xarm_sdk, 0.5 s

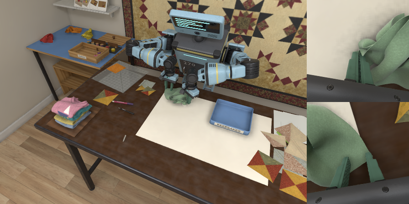R 409 -92 18, 0 -1 -100, -5 -100 1, 31. L 478 80 17, -1 0 -100, -51 -86 1, 2. Base. Camera 1435 328 900, -65 -35 -68, -46 89 -1
right.set_servo_cartesian([408.5, -92.4, 18.2, 179.6, 0.1, -2.6])
right.set_gripper_position(242)
left.set_servo_cartesian([477.5, 80.3, 16.8, 179.5, 0.7, -30.7])
left.set_gripper_position(12)
base.move(0.0, 0.0, 0.0)

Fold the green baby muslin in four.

right.set_servo_cartesian([408.6, -92.9, 11.9, 179.4, -0.4, -2.5])
right.set_gripper_position(218)
left.set_servo_cartesian([477.6, 81.1, 13.8, 179.6, 1.0, -30.6])
left.set_gripper_position(0)
base.move(0.0, -0.2, 0.0)
